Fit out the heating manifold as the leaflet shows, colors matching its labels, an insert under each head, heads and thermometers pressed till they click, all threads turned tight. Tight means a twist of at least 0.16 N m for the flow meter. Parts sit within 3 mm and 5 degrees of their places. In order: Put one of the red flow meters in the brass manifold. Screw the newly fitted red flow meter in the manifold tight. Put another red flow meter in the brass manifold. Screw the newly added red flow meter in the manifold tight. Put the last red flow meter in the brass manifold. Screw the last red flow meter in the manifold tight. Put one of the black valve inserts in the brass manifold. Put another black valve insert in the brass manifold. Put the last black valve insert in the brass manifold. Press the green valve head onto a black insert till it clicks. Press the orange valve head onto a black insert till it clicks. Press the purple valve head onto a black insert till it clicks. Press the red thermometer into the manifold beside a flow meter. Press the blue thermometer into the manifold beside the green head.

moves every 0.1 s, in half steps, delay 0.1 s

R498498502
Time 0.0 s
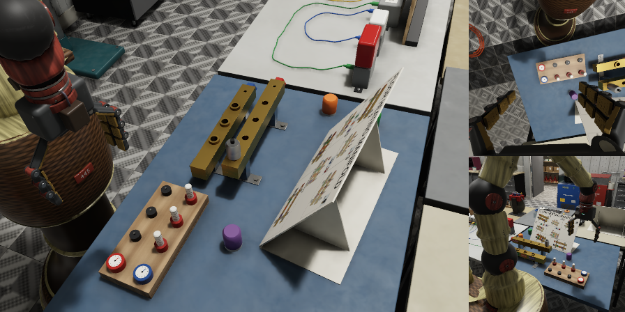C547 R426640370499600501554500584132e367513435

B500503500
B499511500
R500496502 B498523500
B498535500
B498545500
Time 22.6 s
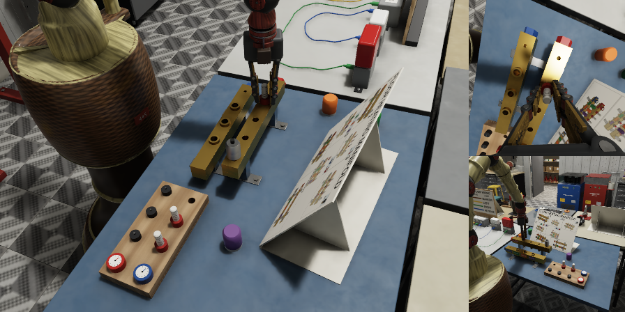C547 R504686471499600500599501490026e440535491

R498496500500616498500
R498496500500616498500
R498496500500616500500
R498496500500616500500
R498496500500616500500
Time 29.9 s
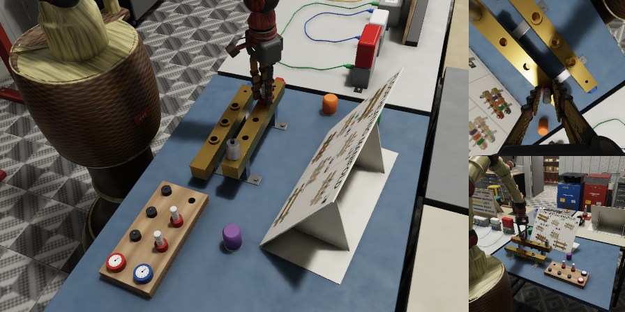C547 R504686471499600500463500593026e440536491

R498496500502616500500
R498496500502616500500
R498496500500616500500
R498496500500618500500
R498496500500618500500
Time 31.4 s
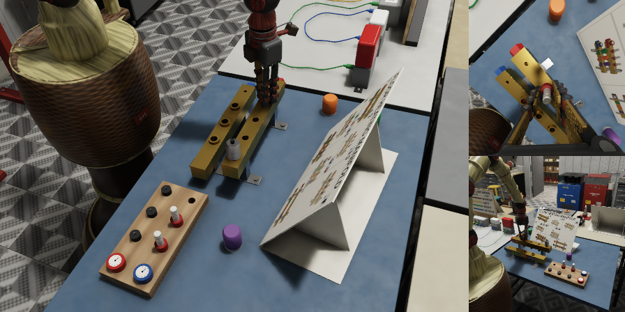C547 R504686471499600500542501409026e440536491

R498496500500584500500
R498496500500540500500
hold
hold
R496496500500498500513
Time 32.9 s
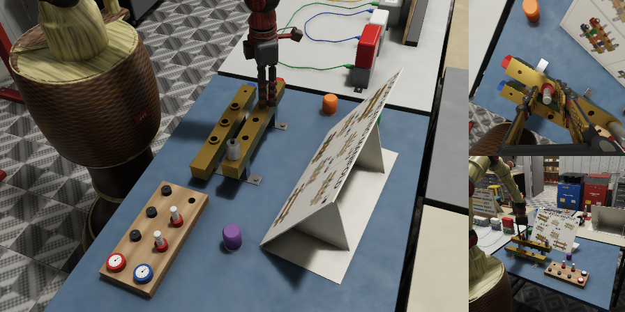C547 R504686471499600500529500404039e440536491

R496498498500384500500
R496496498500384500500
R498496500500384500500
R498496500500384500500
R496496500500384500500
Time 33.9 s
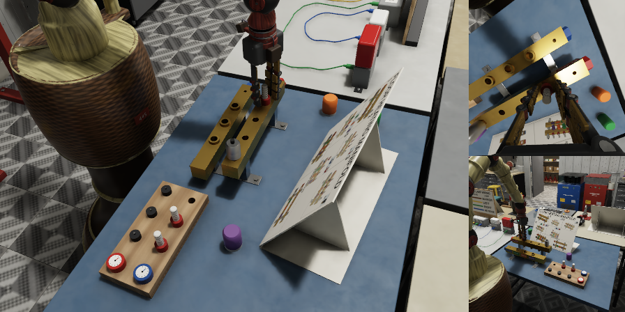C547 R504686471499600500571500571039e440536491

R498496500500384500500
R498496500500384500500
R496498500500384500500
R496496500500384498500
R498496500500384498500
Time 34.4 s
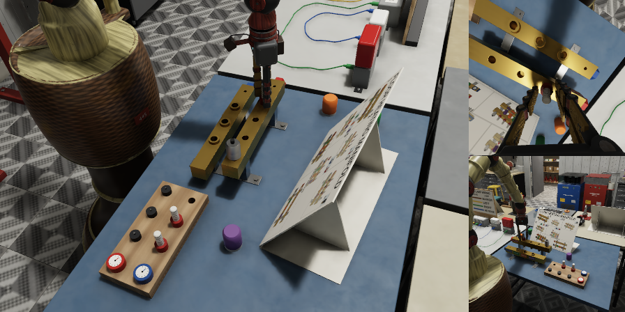C547 R504686471499600500475500597039e440536491

R498496498500384500500
R498498500500384500500
R498498500500384500500
R496496500500384500500
R496496500500384500500
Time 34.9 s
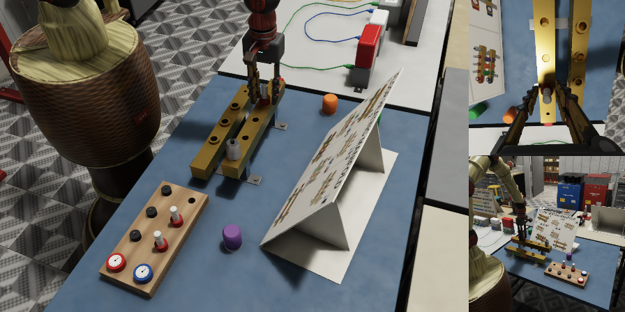C547 R504686471499600500404499529039e440536491

R498496500500384498500
R498496500500384498500
R496496500500384500500
R496496500500384500500
R498496500500416500500
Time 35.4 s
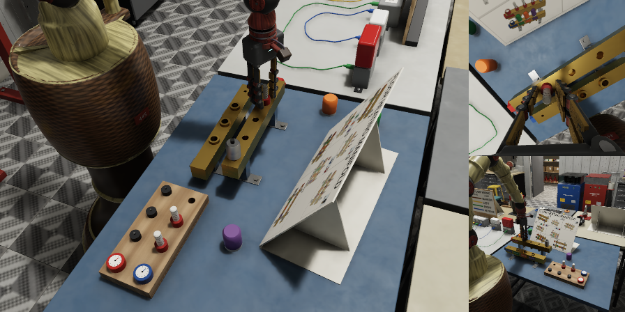C547 R504686471499600500426499433039e440536491

R498496498500462498500
hold
R496498500500500500500
hold
R498496500500500500460
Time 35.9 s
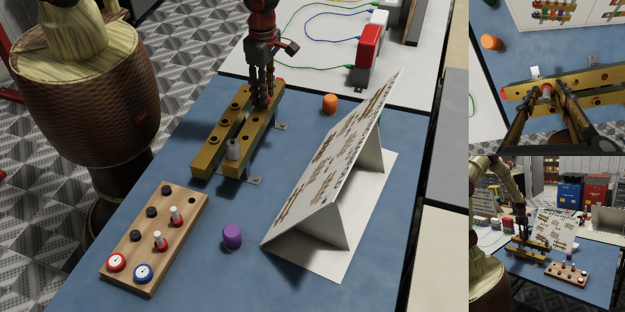C547 R504686471499600500447500415039e440536491

R498496500
hold
hold
hold
hold
hold
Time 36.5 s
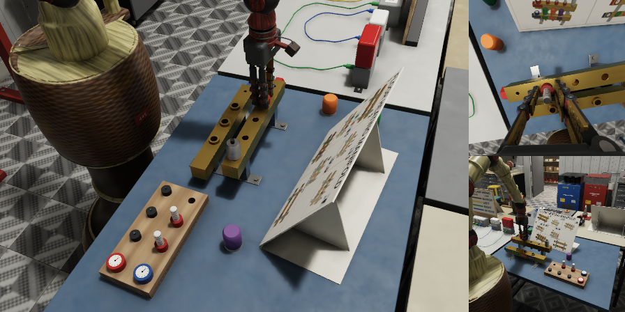C547 R504686471499600500447500415032e440536491

hold
hold
hold
hold
R498496500500530500500
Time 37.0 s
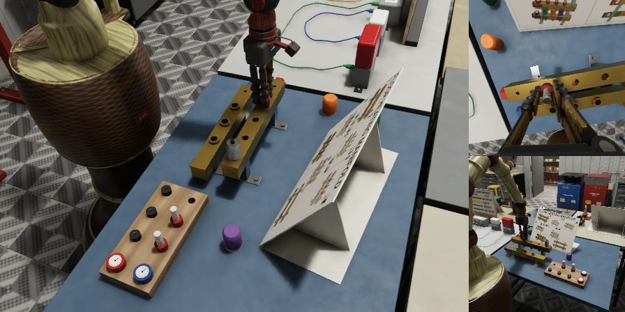C547 R504686471499600500447500415026e440536491

R498496500500572500500
R498496500500600500500
R498496500500606500500
R496496500500606500500
R496496500500608500500
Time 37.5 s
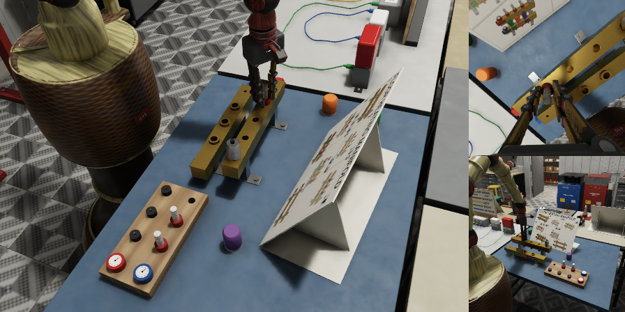C547 R504686471499600500412499452026e440536491

R496496500500608500500
R496496500500608500500
R496496500500608500500
R496496500500608500500
R496496500500608500500
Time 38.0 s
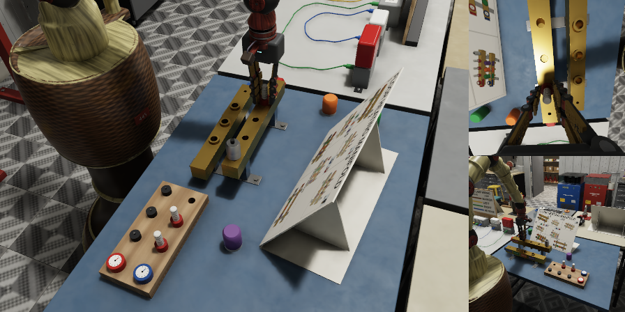C547 R504686471499600500415499552026e440536491

R496496500500608500500
R496496500500608500500
R496496500500608500500
R498496500502608500500
R498496500502608500500
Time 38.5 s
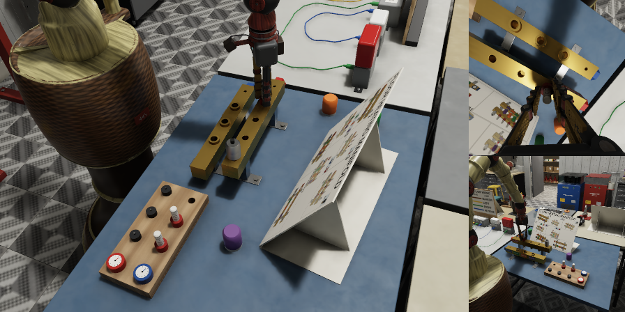C547 R504687471499600500494500600026e440536491

R498496500500608500500
R498496500500608500500
R498496500500608500500
R498496500500608500500
R498496500500606500500
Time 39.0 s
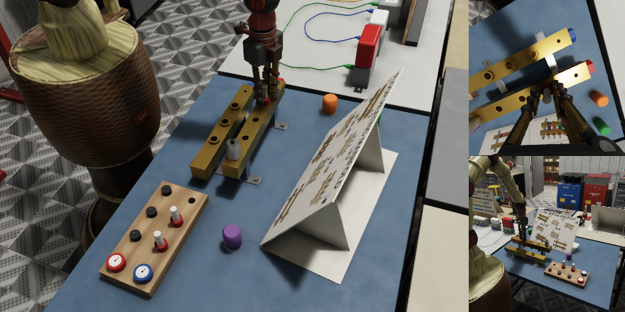C547 R504687471499600500578501563026e440536491

R498496500500606500500
R498496500500592500500
R498496500500570500500
R498496500500546500500
R498496500500530500500
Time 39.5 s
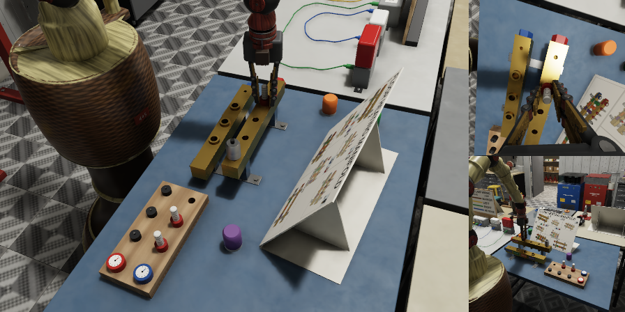C547 R504687471499600500599501485026e440536491

R498496500500516500500
R498496500500508500500
hold
hold
R498496500500502500518
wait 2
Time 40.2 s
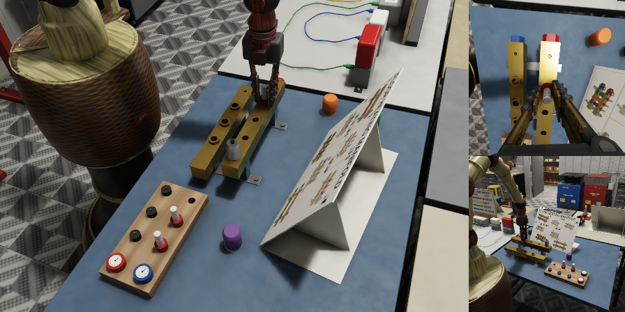C547 R504687471499600500596501472026e440536491

hold
hold
hold
hold
hold
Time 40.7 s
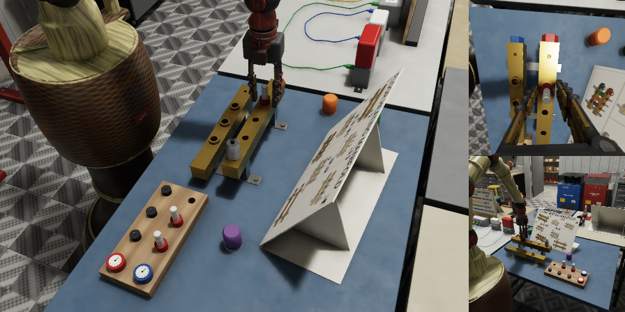C547 R504687471499600500596501471044e440536491

R496492500500498500500
R498480500500494500500
R498460500500486498500
R496432498500476498500
R491412493500468500500
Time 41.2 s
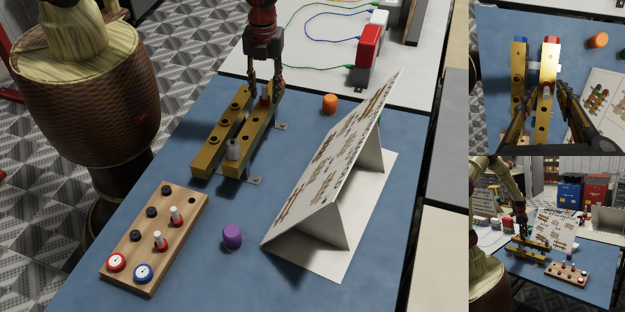C547 R504682471500600500597500478044e438535492

R482412480500466500500
R473428464500466502500
R461456443502466502500
R450480430502466502500
R442500419500464500500
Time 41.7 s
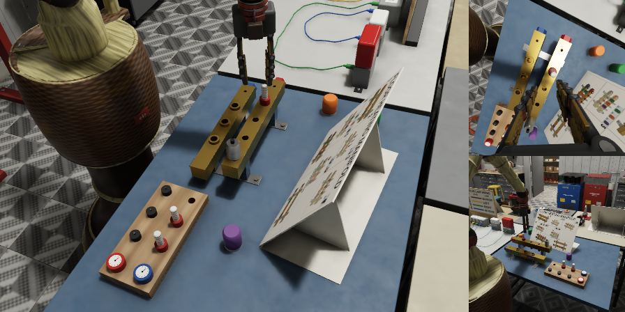C547 R498665463499600501600500508044e426526492

R439504417498462500500
R437508417498462502500
R437508417498462502500
R437508415498462502500
R437508415498460502500
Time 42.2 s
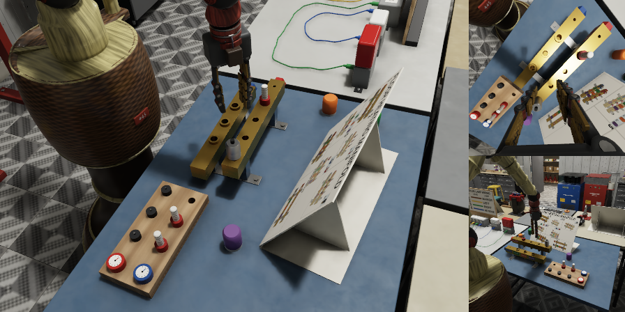C547 R483667442500600501592500540044e420525484

R437508415498460500500
R439510415498462500500
R439512415498462502500
R439516415498462502500
R439518417498462502500
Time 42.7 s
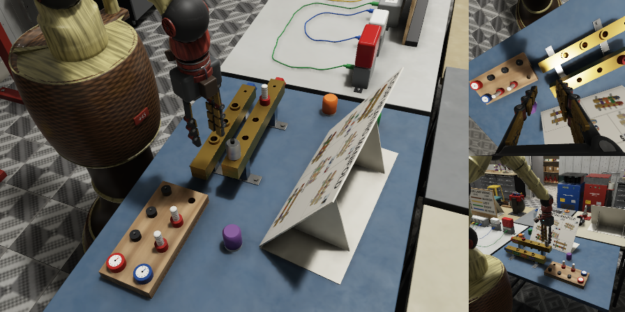C547 R468670420500600501572499569044e416527474

R441522417498462502500
R442528419498460500500
R444536423498464500500
R449546432498472502500
R459552442498482502500
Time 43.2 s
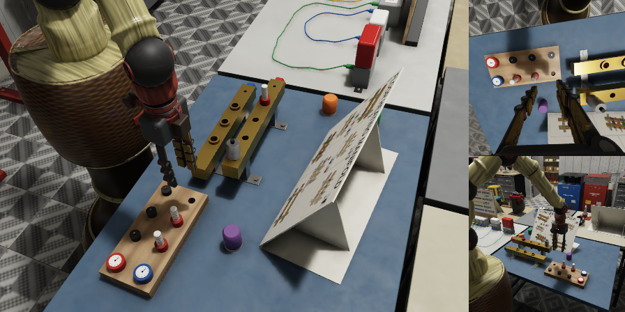C547 R454678399500600502546499589044e413532461

R473554464
R484546481
R494532496
R498518500
R500508504
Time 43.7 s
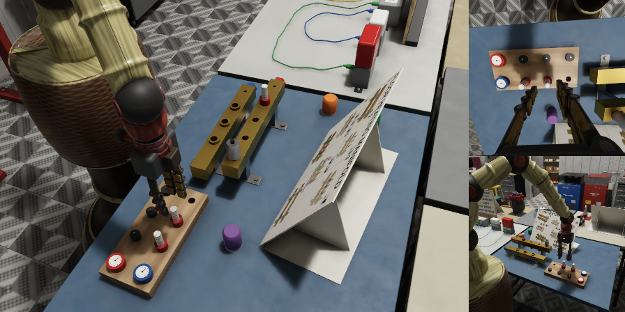C547 R449690392499600501541499591044e414540450

R500502504498500500500
R500498502
hold
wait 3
R500496504
R502496506
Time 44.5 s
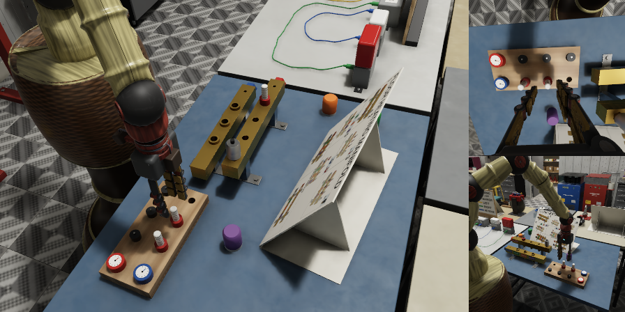C547 R449691392499600501541500591044e414541450

hold
hold
hold
R500510502
R500524504
R500546506
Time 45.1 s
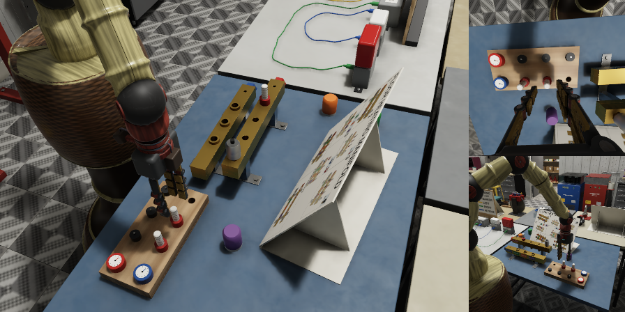C547 R449691392499600500541500591044e415541450

R500558504
R500556504
R500542502
R500524502
R498516504
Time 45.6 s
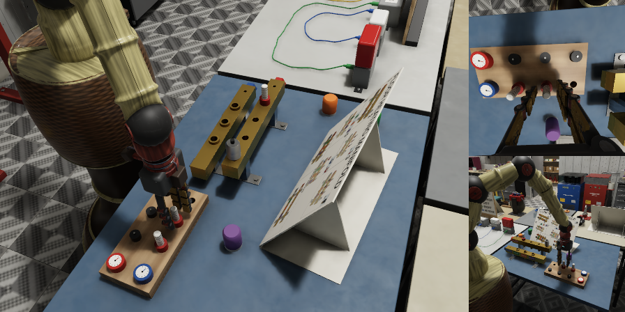C547 R449704392499600501541500591044e418549444

hold
R498502504
hold
hold
R500496502
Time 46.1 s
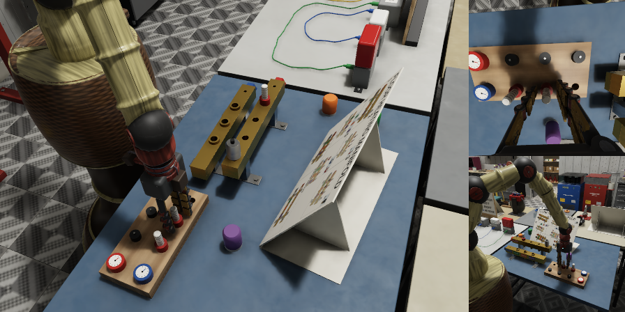C547 R449707393499600501541500591044e419551443

hold
hold
R500496502500500500460
R500496502500500500460
R500496502500500500460
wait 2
R500496504500500500460
R500496504500500500465
hold
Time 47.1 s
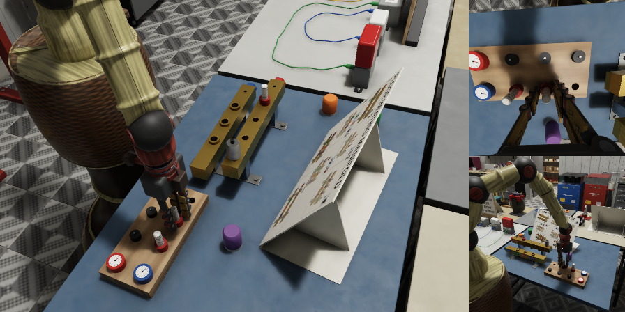C547 R449707393499600501541500591028e419551443

hold
hold
hold
hold
R500488504
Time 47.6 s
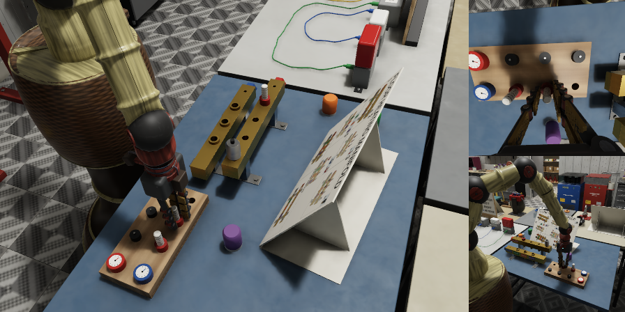C547 R449707393499600501541500591026e419551443

R500472504
R503452510
R508438523
R520432546
R534436573500498500500
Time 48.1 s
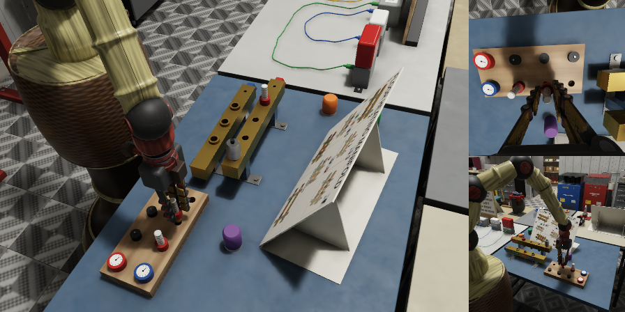C547 R450700394499600501541500591026e417545448

R547444590
R554452599
R558458597
R562464595
R565466594
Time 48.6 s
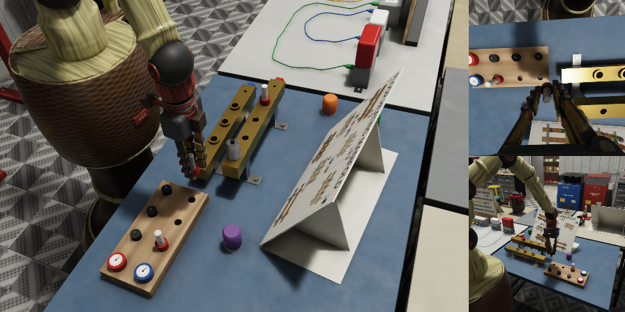C547 R462686416499600499540501592026e419534465

R569468592502498498500
R573470590
R577472589
R579474585
R582480579504498498500
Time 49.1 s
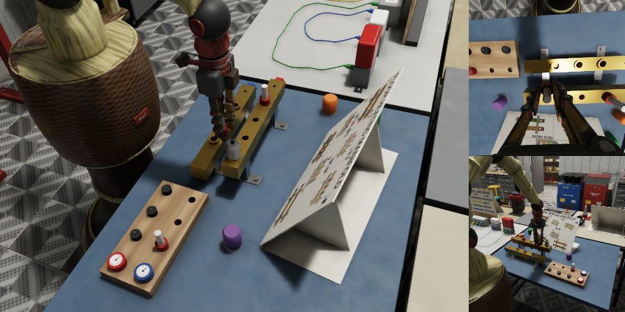C547 R479679439499600499540501592026e424530479

R573488566
R560496551
R537506533
R519512516
R506512504
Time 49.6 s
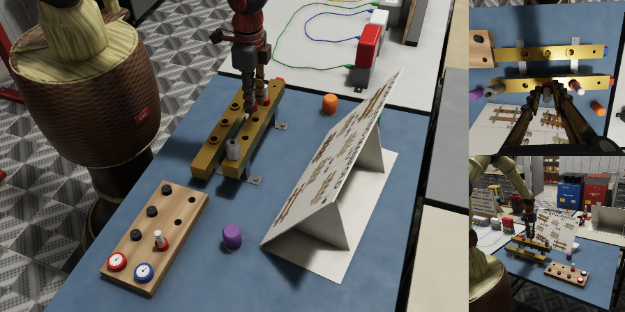C547 R496677455498600500539500592026e431531485

R500506500
R498500500
hold
hold
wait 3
R496498496
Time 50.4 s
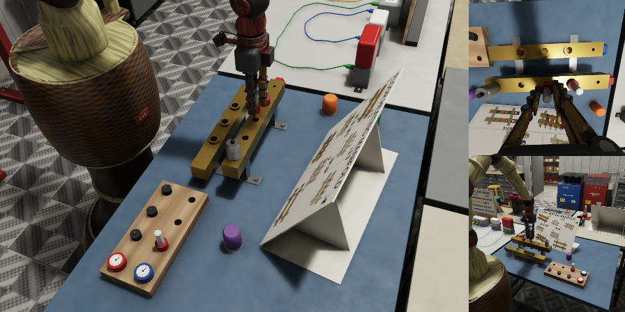C547 R498679455499600501539499592026e433533485

hold
Re513494493
R496496500
R496496500
hold
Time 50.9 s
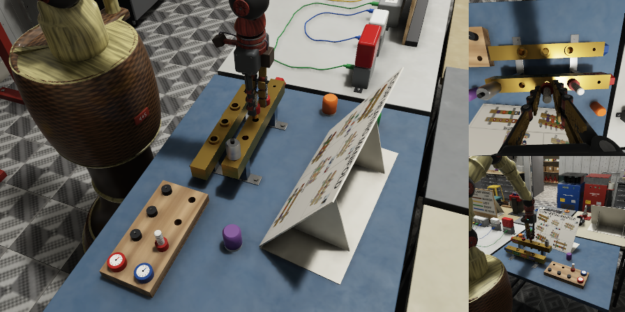C547 R497680455499600501539499592026e433532484

R498500498
R498504498
R498506498
R498508500
R498508500
R496508500
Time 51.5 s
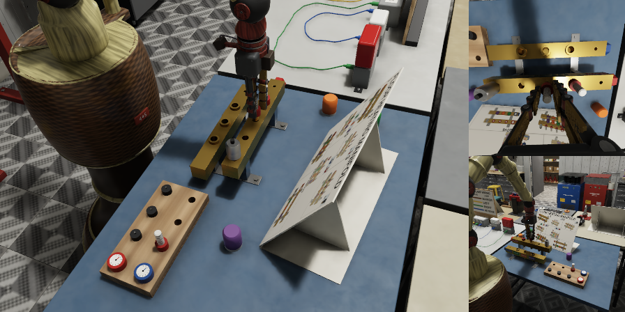C547 R497682455499600501539499592026e434533484

R498506500
R496508500
R498508500
R498508500
R498506498
